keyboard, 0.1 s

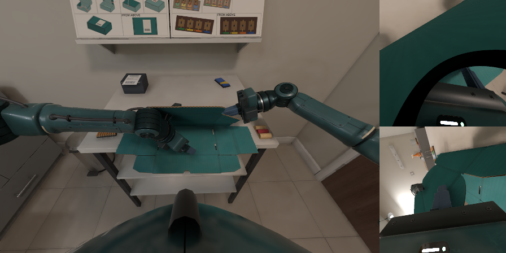R 103 312 378, -93 36 -4, 36 93 2, 0. L -26 412 335, 37 85 38, 70 2 -71, 96. Base. Head -1 44. Camera 430, 0 70 72, 100 0 0

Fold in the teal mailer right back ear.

R> d3 r5 w20 e2 l2 L> x1
